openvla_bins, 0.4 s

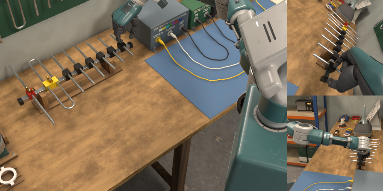R -65 -207 1480, -5 67 74, -79 42 -44, 18, tips 15 22 124, 15 67 124, 6 43 74, -10 40 66, -22 39 59. Base. Camera 1086, 0 -65 -76

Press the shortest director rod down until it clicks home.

128 119 119 128 128 128 128 128 114 128 129 150 126 128 128 128 128 128 128 128 128 128 128 128 128
